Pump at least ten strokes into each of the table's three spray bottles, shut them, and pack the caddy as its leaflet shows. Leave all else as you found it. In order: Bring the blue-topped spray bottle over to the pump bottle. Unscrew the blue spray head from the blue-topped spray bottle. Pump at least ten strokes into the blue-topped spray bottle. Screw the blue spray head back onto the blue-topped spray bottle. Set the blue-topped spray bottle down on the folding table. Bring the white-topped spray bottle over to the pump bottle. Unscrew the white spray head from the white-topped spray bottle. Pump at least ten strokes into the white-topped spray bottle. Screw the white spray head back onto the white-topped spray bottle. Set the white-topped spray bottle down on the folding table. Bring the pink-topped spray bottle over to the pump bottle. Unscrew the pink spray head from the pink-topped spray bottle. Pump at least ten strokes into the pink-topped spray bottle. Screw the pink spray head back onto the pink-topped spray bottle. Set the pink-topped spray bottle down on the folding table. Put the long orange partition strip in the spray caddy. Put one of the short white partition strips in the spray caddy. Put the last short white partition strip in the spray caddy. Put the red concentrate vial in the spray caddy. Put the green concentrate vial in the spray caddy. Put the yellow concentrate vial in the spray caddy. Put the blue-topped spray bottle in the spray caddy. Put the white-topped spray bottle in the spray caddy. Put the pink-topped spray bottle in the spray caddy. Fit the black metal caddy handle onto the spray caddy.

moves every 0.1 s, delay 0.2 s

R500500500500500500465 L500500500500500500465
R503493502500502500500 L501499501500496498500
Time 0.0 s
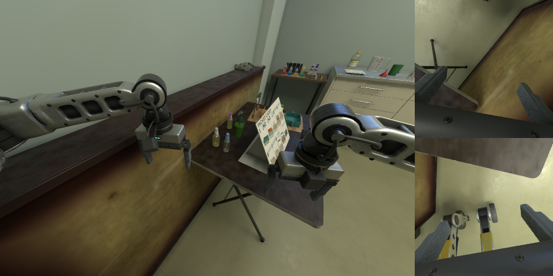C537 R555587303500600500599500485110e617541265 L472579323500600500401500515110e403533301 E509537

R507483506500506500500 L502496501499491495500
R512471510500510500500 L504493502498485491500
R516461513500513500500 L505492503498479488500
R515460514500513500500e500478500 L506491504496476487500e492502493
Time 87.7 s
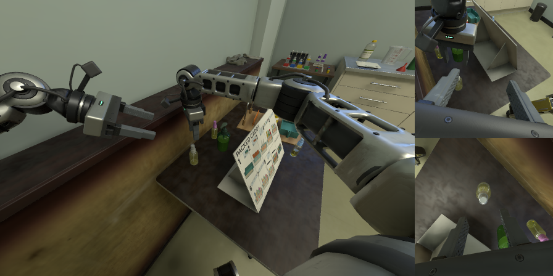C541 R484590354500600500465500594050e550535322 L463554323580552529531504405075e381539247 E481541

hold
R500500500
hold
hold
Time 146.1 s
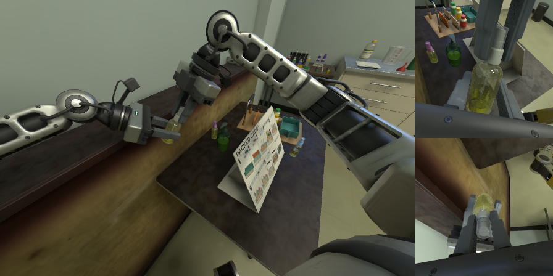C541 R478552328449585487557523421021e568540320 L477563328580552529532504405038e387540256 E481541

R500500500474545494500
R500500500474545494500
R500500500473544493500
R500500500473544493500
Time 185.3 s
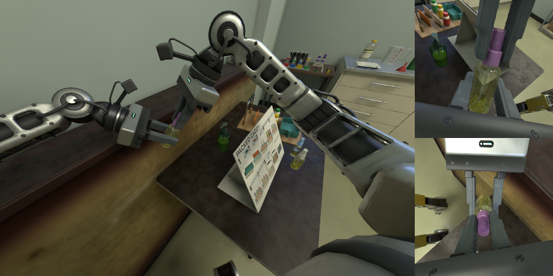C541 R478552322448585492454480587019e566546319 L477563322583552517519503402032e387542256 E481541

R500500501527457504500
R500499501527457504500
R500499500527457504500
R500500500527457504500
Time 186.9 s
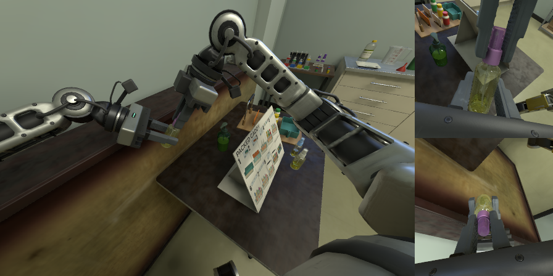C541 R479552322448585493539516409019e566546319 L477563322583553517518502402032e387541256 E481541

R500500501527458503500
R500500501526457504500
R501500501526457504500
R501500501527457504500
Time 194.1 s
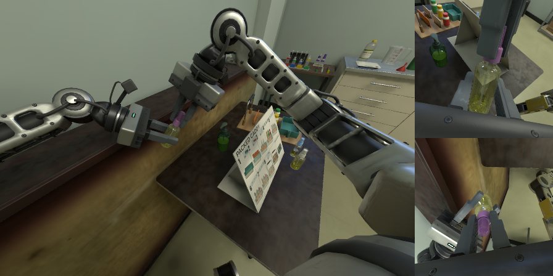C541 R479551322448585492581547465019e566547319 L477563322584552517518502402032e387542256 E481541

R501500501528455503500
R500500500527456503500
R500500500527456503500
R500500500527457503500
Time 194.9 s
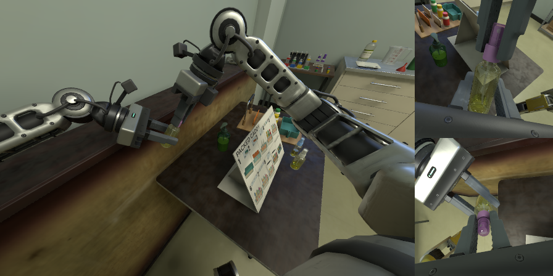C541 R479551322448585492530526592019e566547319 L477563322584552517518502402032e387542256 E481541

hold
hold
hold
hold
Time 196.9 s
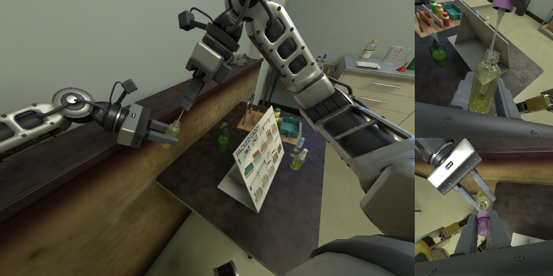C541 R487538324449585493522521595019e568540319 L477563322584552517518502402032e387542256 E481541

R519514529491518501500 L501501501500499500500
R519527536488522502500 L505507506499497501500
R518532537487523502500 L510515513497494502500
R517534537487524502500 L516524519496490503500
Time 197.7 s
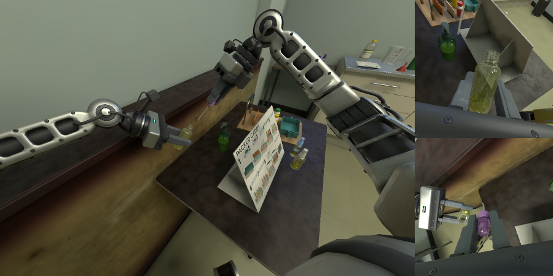C541 R503552350442581497564548560019e583544314 L485574331577558527534497406032e393542262 E481541

R518533536486523503500 L520531526497485502500
R517533536486523503500 L520531526498485501500
R516533535486521503500 L520530525498484501500
R512529527489516503500 L520530526498484501500
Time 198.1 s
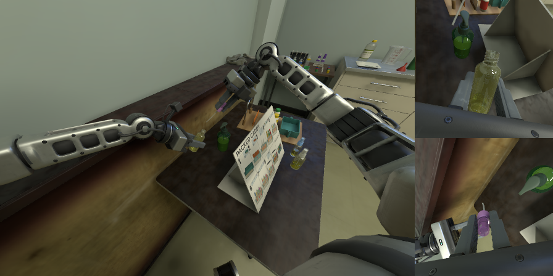C541 R510567366438578500576560523019e585549311 L494588343568562539554494416032e404541271 E481541

R508524517493510502500 L520529526499485500500
R503513508497505500500 L517524521499487499500
L512518515499490499500e525509507
L506509508500495500500e513503503
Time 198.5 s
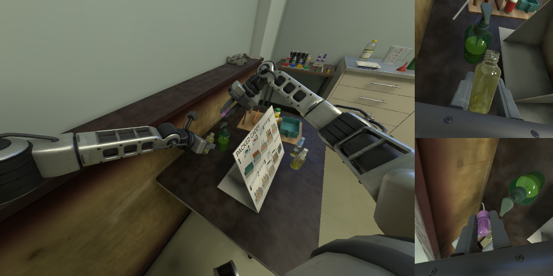C541 R515579376435576502576565497019e582552312 L503601354558564551571491430032e418543279 E481541

R500500499 L502503503
hold
hold
hold
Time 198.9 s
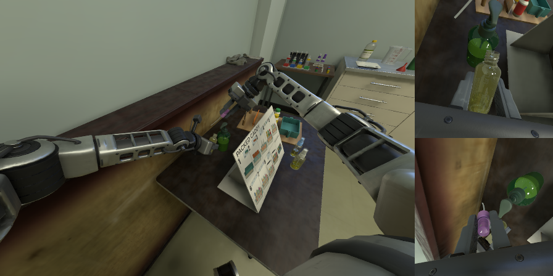C541 R515579376436577502577564497019e582552312 L506605357554564555576491435032e425546281 E481541

hold
hold
hold
hold
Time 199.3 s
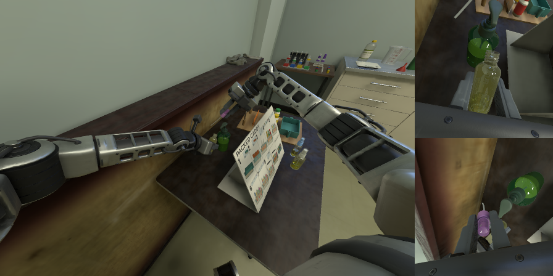C541 R515579376436577502577564497019e582552312 L506605357554564555576491435032e425546281 E481541

hold
hold
hold
hold
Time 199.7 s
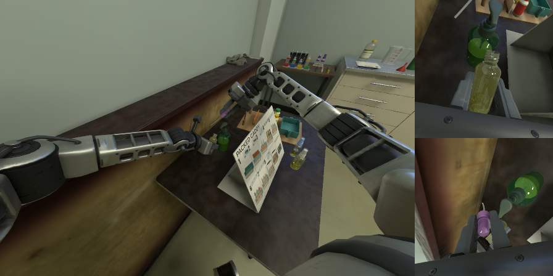C541 R515579376436577502577564497019e582552312 L506605357554564555576491435032e425546281 E481541

hold
hold
hold
hold
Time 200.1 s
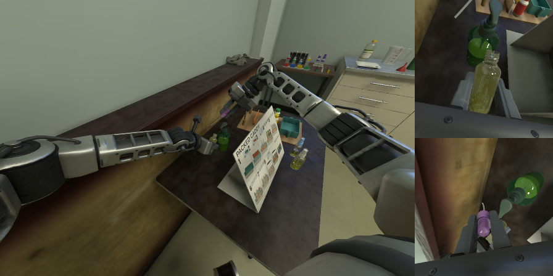C541 R515579376436577502577564497019e582552312 L506605357554564555576491435032e425546281 E481541

hold
hold
hold
hold
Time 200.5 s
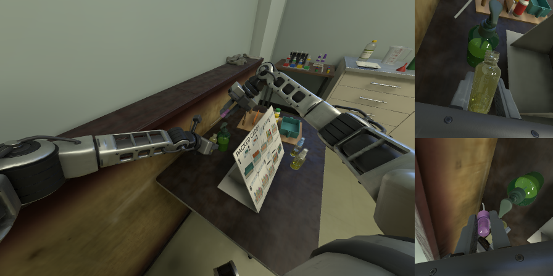C541 R515579376436577502577564497019e582552312 L506605357554564555576491435032e425546281 E481541

hold
hold
hold
hold
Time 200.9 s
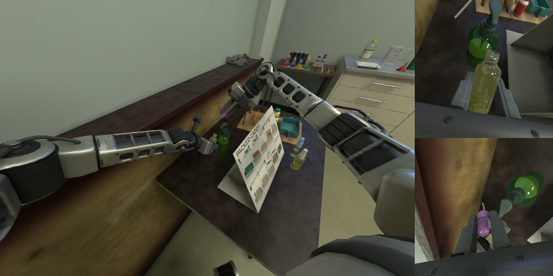C541 R515579376436577502577564497019e582552312 L506605357554564555576491435032e425546281 E481541

hold
hold
hold
hold
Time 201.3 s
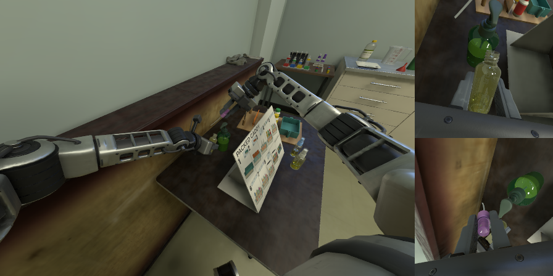C541 R515579376436577502577564497019e582552312 L506605357554564555576491435032e425546281 E481541

hold
hold
hold
hold
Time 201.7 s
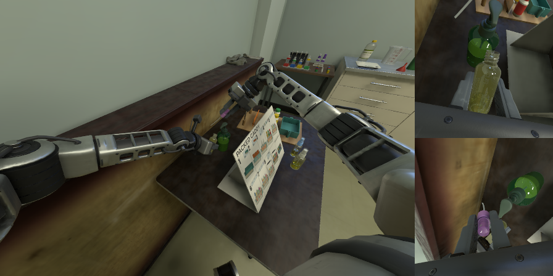C541 R515579376436577502577564497019e582552312 L506605357554564555576491435032e425546281 E481541

hold
hold
hold
hold
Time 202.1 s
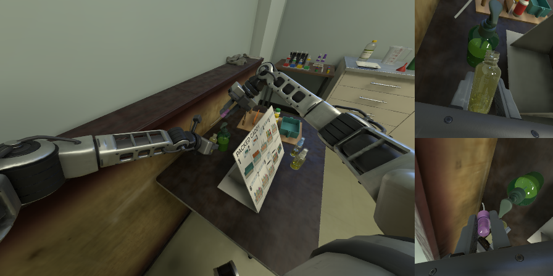C541 R515579376436577502577564497019e582552312 L506605357554564555576491435032e425546281 E481541

hold
hold
R500506501 L503503506500499500500
R500512501 L507507512
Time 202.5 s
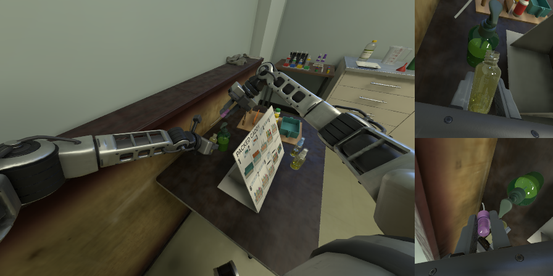C541 R515579376436577502577564497019e582552312 L506605357554564555576491435032e425546281 E481541

R500515501500499501500 L510508514
R500514500 L509507514
R500508500 L508507514500499500500
R500503500 L508507513
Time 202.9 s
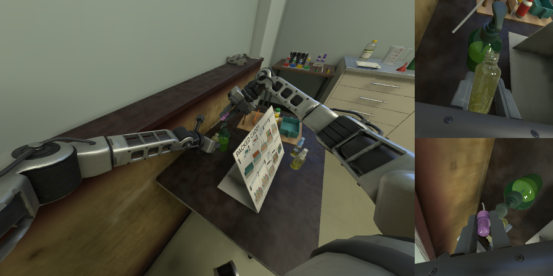C541 R515584377435576502576565498019e581554311 L509608362554564555576491436032e431548282 E481541

L505504509
hold
hold
hold
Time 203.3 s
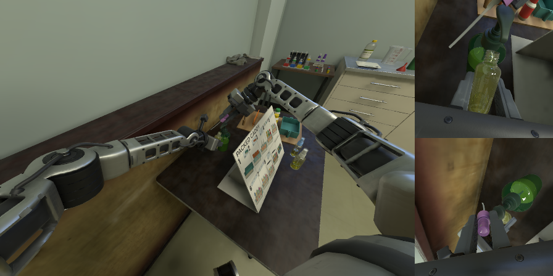C541 R515585377435576502576565498019e581555311 L511610366553564555577491436032e439552282 E481541

hold
hold
hold
hold
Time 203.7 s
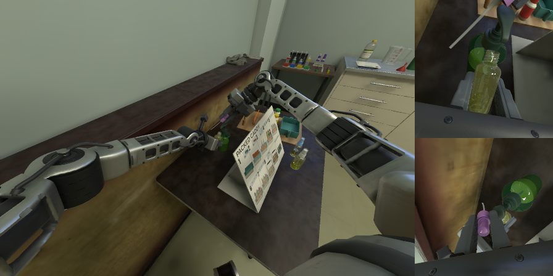C541 R515585377435576502576565498019e581555311 L511610366553564555577491437032e439552282 E481541

hold
hold
hold
hold
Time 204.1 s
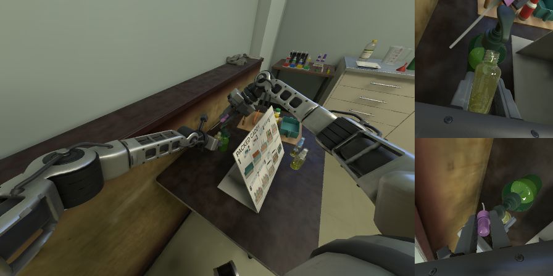C541 R515585377435576502576565498019e581555311 L511610366553564555577491437032e439552282 E481541

hold
hold
hold
R500507500 L501501500
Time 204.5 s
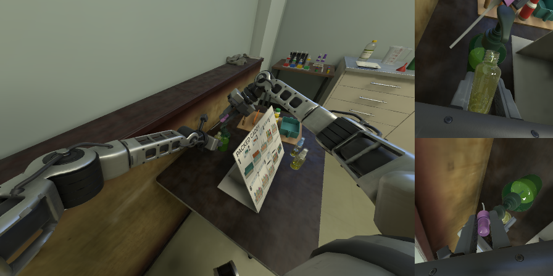C541 R515585377435576502576565498019e581555311 L511610366553564555577491437032e439552282 E481541

R501513500 L502501500
R501517500
R502520500
R502521500
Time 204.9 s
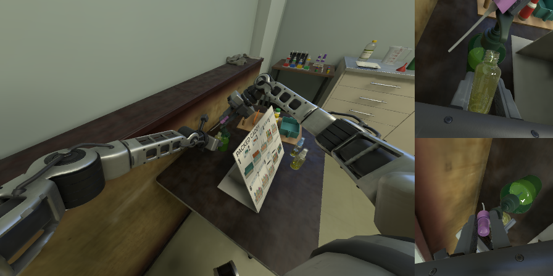C541 R515588377435576502576565498019e581556311 L512610366553564555577491437032e440552282 E481541

R503519500
R503516500
hold
hold
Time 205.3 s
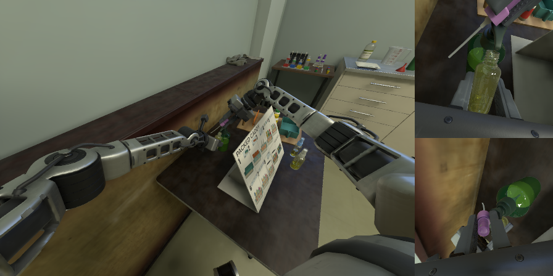C541 R515591377434575502575566499019e581557311 L512610366553564556577491437032e440552283 E481541

hold
hold
L500502502
hold
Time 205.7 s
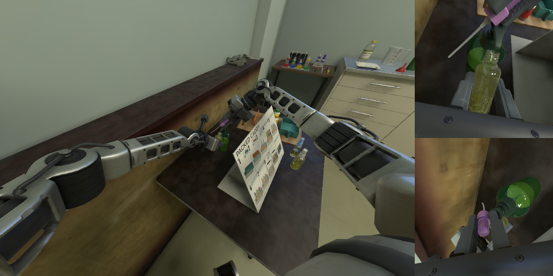C541 R515591377434575502575566499019e581558311 L512610366553564556577491437032e440552283 E481541

L501501502
hold
hold
hold
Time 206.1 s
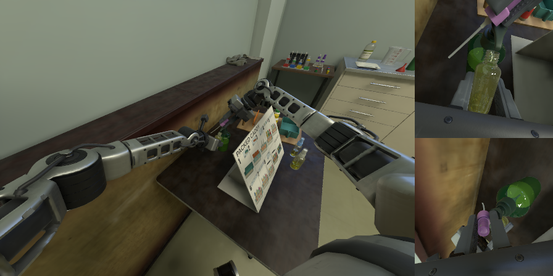C541 R515591377434575502575566499019e581557311 L512610367554564556577491437032e440553283 E481541

hold
hold
hold
hold
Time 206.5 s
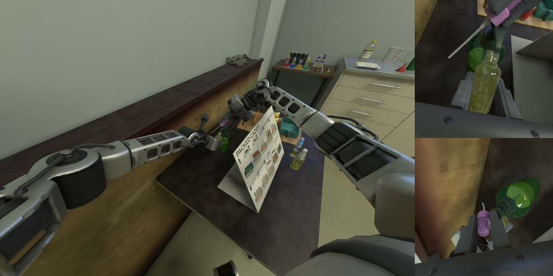C541 R515591377434575502575566499019e581557311 L512610367553564556577491437032e440552283 E481541

hold
hold
hold
hold
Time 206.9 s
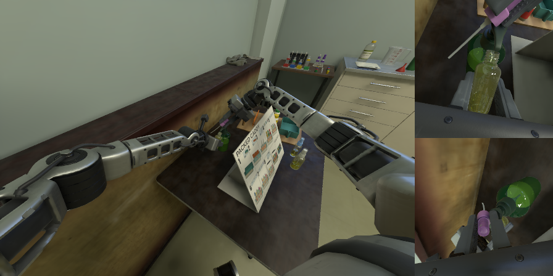C541 R515591377434575502575566499019e581557311 L512610367553564556577491437032e440552283 E481541

hold
hold
hold
hold
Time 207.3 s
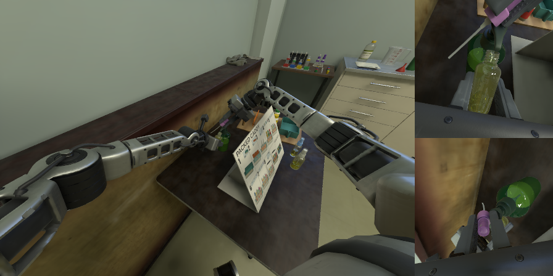C541 R515591377434575502575566499019e581557311 L512610367553564556577491437032e440552283 E481541

hold
hold
hold
hold
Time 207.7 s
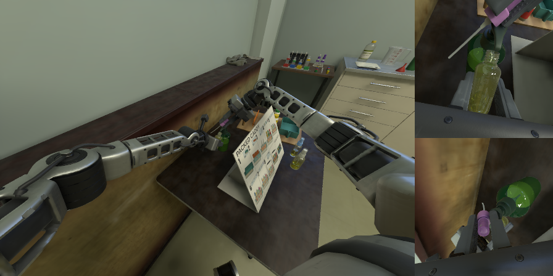C541 R515591377434575502575566499019e581557311 L512610367553564556577491437032e440552283 E481541

hold
R501503500 L501501501
R500492500
R500489500 L501500500
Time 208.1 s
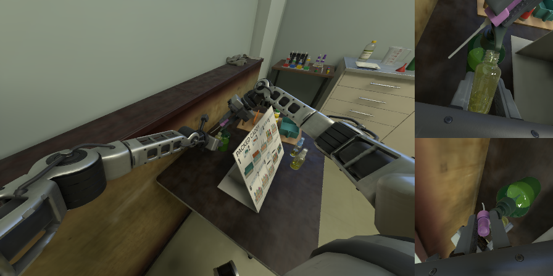C541 R515591377434575502575566498019e581557311 L512610367553564556577491437032e440552283 E481541

R500493500
R501508500
R502521500
R502527499
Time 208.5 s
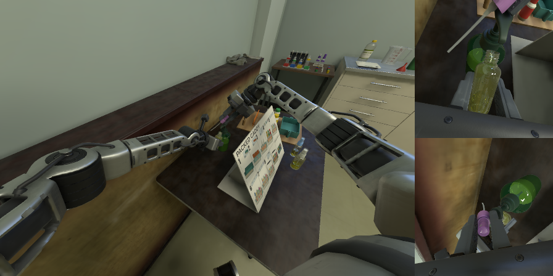C541 R515587377435576502576565498019e581555311 L512610366553564555577491437032e440552282 E481541

R502524500
R501507499
R500493499
R500487500
